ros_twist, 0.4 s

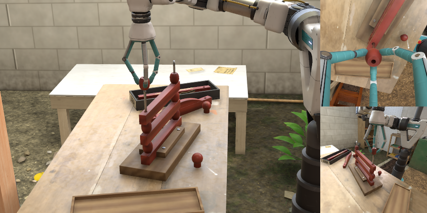R 570 -99 1047, 0 0 -100, -94 35 0, 28, tips 0 -20 197, 17 10 198, -19 10 199. Base. Camera 494 1457 1612, 2 -92 -39, -100 0 -4

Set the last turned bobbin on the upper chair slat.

twist: {linear: {x: 0.001, y: -0.001, z: -0.057}, angular: {x: 0.00, y: 0.00, z: 0.00}}
gripper: {position: 0.038}
thumb: {thumb_x: 0.000, thumb_y: 0.000, thumb_z: 0.000}
index: {index_x: 0.000, index_y: 0.000, index_z: 0.000}
middle: {middle_x: 0.000, middle_y: 0.000, middle_z: 0.000}
cmd_vel: {linear: {x: 0.000, y: 0.000}, angular: {z: 0.000}}
